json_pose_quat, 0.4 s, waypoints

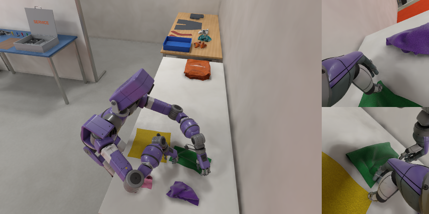R 425 29 824, -13 -5 -99, 91 39 -14, 35, tips 15 22 125, 21 72 125, 4 72 125, -12 71 121. L 646 22 839, 0 0 -100, -74 67 0, 28, tips 15 -25 124, 21 -68 125, 4 -69 126, -12 -69 122. Base. Camera 659 -687 1956, -30 69 -66, 91 41 2
{"right": {"position": [0.425, 0.029, 0.824], "rotation": [0.040, -0.547, -0.834, 0.059], "gripper": 0.035, "thumb": [0.015, 0.022, 0.125], "index": [0.021, 0.072, 0.125], "middle": [0.004, 0.072, 0.125], "ring": [-0.012, 0.071, 0.121]}, "left": {"position": [0.646, 0.022, 0.839], "rotation": [0.000, -0.407, 0.913, 0.001], "gripper": 0.028, "thumb": [0.015, -0.025, 0.124], "index": [0.021, -0.068, 0.125], "middle": [0.004, -0.069, 0.126], "ring": [-0.012, -0.069, 0.122]}, "base": [0.000, 0.000, 0.000]}

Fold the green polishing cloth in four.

{"right": {"position": [0.422, 0.028, 0.823], "thumb": [0.015, 0.021, 0.124], "middle": [0.004, 0.071, 0.125], "ring": [-0.012, 0.072, 0.121]}, "left": {"position": [0.645, 0.023, 0.824], "rotation": [-0.003, -0.411, 0.911, 0.005], "index": [0.021, -0.068, 0.126]}}
